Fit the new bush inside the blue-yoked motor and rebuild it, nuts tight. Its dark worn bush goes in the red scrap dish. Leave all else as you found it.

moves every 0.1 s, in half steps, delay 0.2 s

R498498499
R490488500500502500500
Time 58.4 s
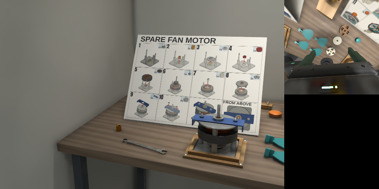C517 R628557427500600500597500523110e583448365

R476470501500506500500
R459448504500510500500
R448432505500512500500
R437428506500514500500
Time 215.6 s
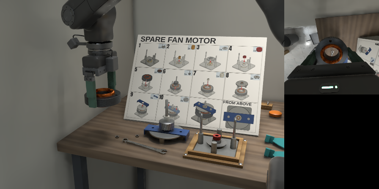C517 R473565447500600500537500593099e521450390

R597488470
R596488471
R598486473
R599486471
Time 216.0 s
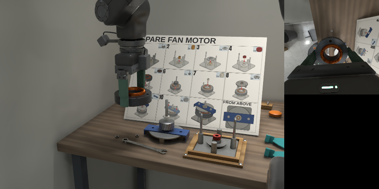C517 R494564441500600500538500593099e533440387

R599486471
R597486470
R596486471
R596488471
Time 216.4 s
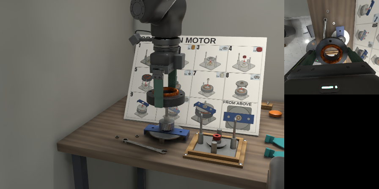C517 R516562435500600500538500593099e545433383

R596492471
R583502476
R563512481
R536522490
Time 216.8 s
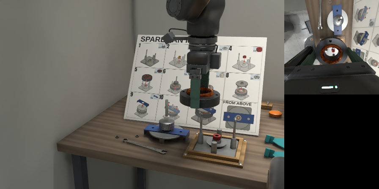C517 R537562429500600500538500593099e556428378

R514528495
R501516498
hold
hold
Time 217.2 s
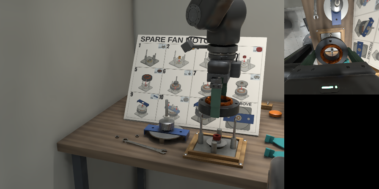C517 R546566427500600500538500593099e557429382

R502492497
hold
hold
hold
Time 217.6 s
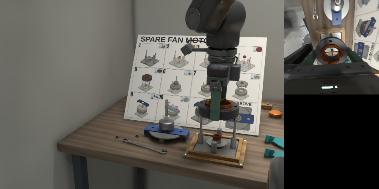C517 R546568427500600500538500593099e556429382

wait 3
R502494497
R504498498
R504500498
R502502497
R502504497
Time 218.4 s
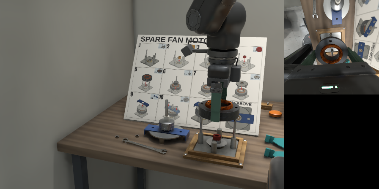C517 R546569427500600500538500593099e556429383

R501504498
R501502498
R501500498
R502498497
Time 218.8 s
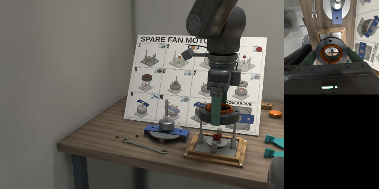C517 R546572427500600500538500593099e555430385

R501496498
R500496497
R498498499
R501502498
R501502498
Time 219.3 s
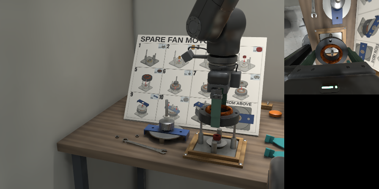C517 R546572427500600500538500593099e554431386

R502500497
R501500498
R501502498
R501504498
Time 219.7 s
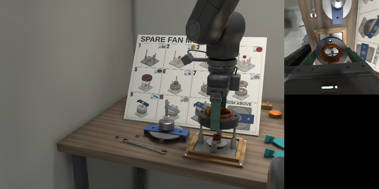C517 R546575427500600500538500593099e553432388

R501504498
R501502498
R501502498
R502502497
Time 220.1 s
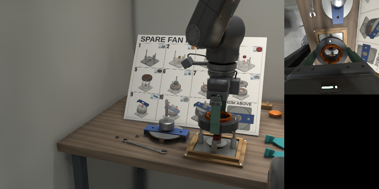C517 R546577427500600500538500593099e551434390

R502502497
R501502498
R501502498
R501502498
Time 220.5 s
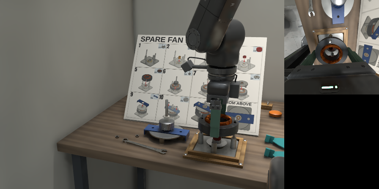C517 R546579427500600500538500593099e550435392

R501502498
R501502498
R501504498
R501504498
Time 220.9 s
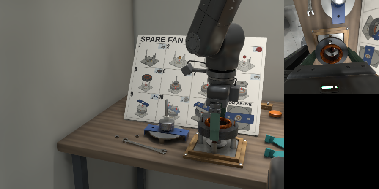C517 R546581427500600500538500593099e549436394

R501502498
R501498498
hold
R502502497500500500511
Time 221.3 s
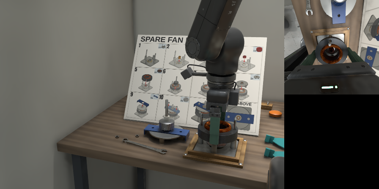C517 R546584427500600500538500593099e548438396

hold
hold
R500498500
hold
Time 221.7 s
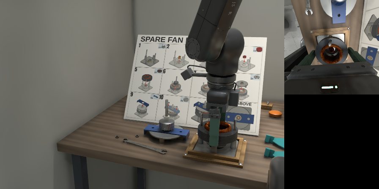C517 R546584427500600500538500593110e547438396

hold
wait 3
R502480497
R501460498
R501448498
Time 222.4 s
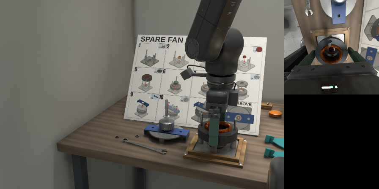C517 R546584427500600500538500593110e547438396

R499446502500500500460
R482448514500500500460
R462454526500500500460
R444464540
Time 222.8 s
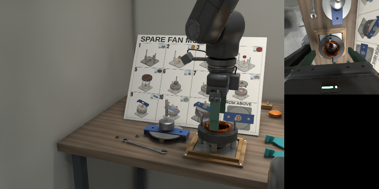C517 R546574427500600500538500593110e553432387

R432470548
R426474552500500500460
R426474552500500500460
R431480550500500503472
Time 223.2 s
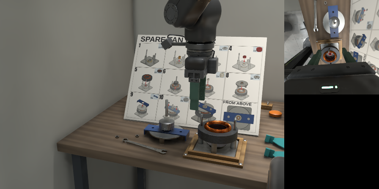C517 R534566435500600500538500593070e552431385

R438488543
R455502531500500500500
R474514517
R489512507
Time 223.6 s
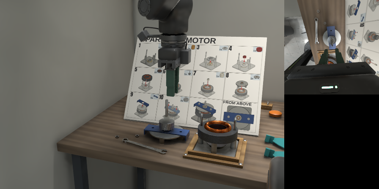C517 R517562447500600500538500593024e546435389

hold
hold
hold
R501500498
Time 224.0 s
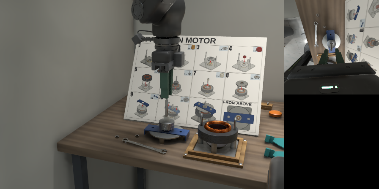C517 R515564448500600500538500593024e542438391

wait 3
R502512497
R502526497
R502534497
R504530498
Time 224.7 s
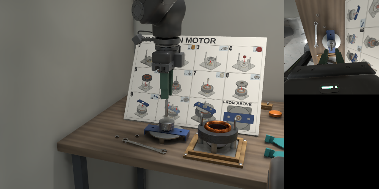C517 R515564448500600500538500593024e542438392

R503522500
R501514498
R501506498
hold
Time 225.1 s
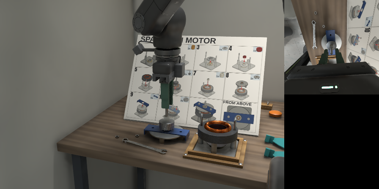C517 R515571448500600500538500593024e539441395

hold
R501498498500500500476
hold
hold
hold
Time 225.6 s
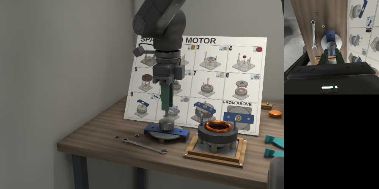C517 R515572448500600500538500593024e539441395

hold
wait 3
R501476498
R501454498
R501438498
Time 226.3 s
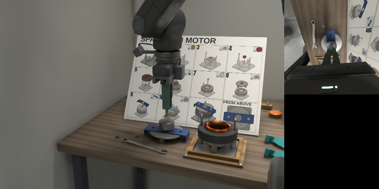C517 R515572448500600500538500593007e539441395

R507434495
R528436481
R551440464
R569446450
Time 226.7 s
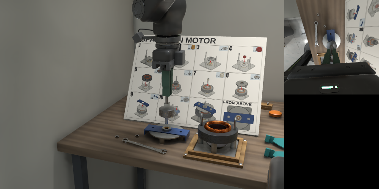C517 R515563448500600500538500593007e544436389

R580454443
R584460441500500500500
R581464442
R569482450
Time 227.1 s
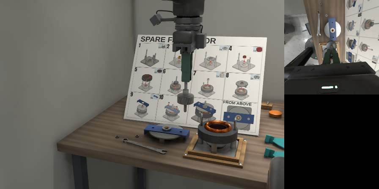C517 R527551440500600500538500593007e557427377

R554506461
R532540479
R515564491
R504566498
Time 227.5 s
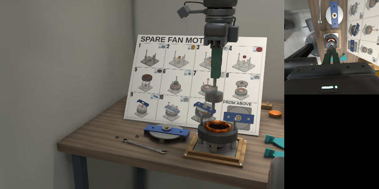C517 R544546428500600500538500593007e567423366

R501552498
R501526498
hold
hold
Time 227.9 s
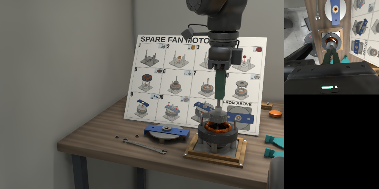C517 R546560427500600500538500593007e561426375

hold
R501498498
hold
hold
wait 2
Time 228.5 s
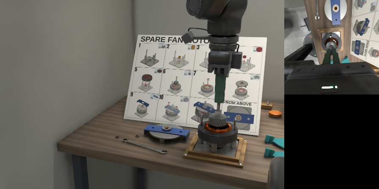C517 R546561427500600500538500593007e561426376

R502500497
R502502497
R504506498
R503508500
R501508498
R501508498
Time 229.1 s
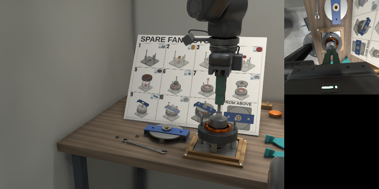C517 R546562427500600500538500593007e560426377

R501508498
R501508498
R501508498
R501508498
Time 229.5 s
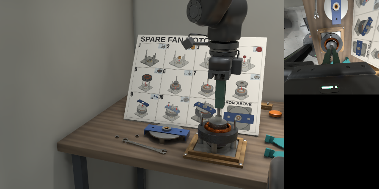C517 R546565427500600500538500593007e559427379

R501508498
R501508498
R503508500
R503508500
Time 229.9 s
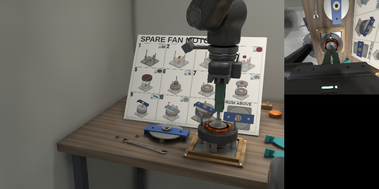C517 R546567427500600500538500593007e557428381

R501508498
R501506498
hold
R501500498500500500517
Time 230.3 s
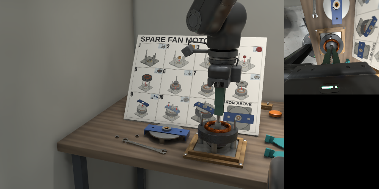C517 R546569427500600500538500593007e556429383

hold
hold
hold
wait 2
R501478498
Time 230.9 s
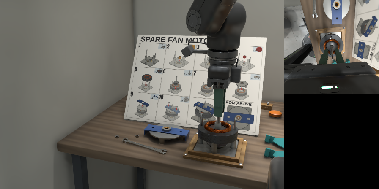C517 R546569427500600500538500593024e556430383

R501458498
R502446497
R500448500500500500540
R491464508500500500540
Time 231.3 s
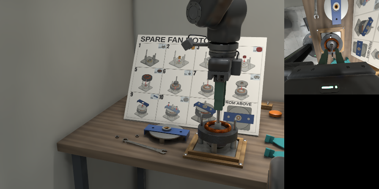C517 R546564427500600500538500593024e558428379

R478488516500500500540
R461514528500500500540
R448534538500500500540
R440548544500500500540
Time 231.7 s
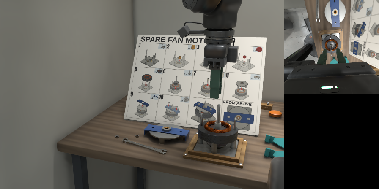C517 R543558429500600500538500593042e561426375

R436554546500500500540
R435554543502500501537
R438554543
R442556541
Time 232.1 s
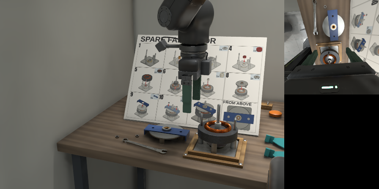C517 R529569439501600500538500593107e549433387

R448556538
R463548524
R480538512
R495520503
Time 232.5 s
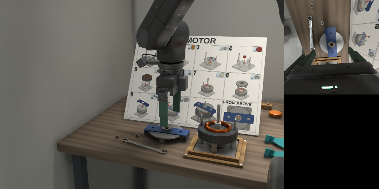C517 R517580447501600500538500592110e537444398

hold
hold
hold
hold
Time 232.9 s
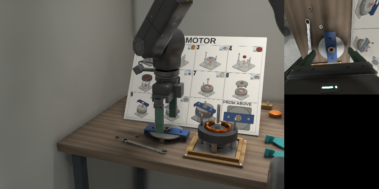C517 R515585448500600501538499592110e533448401

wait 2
R501518498
R501536498
R501536498
R501522498
R501510498
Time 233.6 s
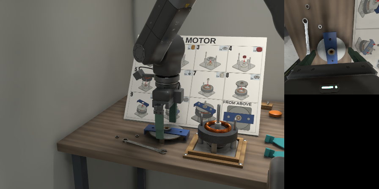C517 R515590448500600500538499592110e532451403

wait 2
R501498498500500500460
R501498498500500500460
R501498498500500500460
hold
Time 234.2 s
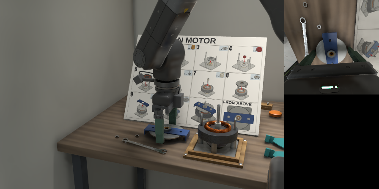C517 R515592448500600501538499592110e530453405

R501500498500500500460
R501498498500500500490
R501498498500500500490
R501498498500500500490
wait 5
R501478498
R501452498
R501426498
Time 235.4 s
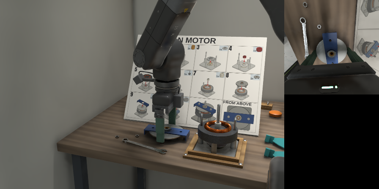C517 R515592448500600500538499592099e530453405

R504410498
R512404491
R524410483
R545428469
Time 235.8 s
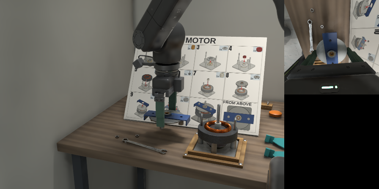C517 R515581448500600500538500592099e537444398

R563446455
R572460447
R575468447
R575472447
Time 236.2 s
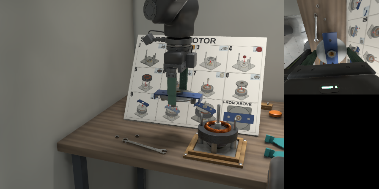C517 R522564444500600501538499592099e548433387

R574478448
R559492457
R541510471
R522526484
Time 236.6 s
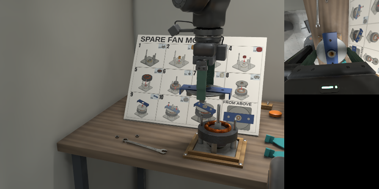C517 R540557431500600501538499592099e560426376

R508532496
R501520498
hold
hold
